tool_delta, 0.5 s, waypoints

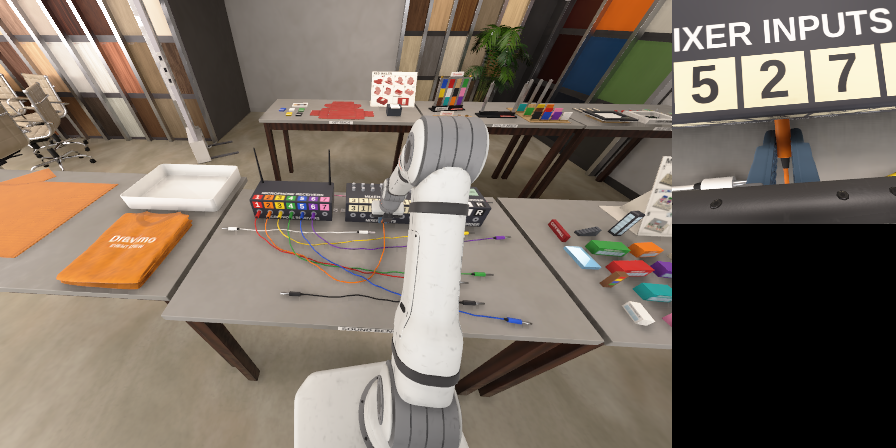R 189 601 677, 3 92 40, 100 0 -6, 13. Base. Camera 1490, 0 68 74, 100 0 0

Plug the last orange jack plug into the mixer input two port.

R503500478501499500487 B500500500
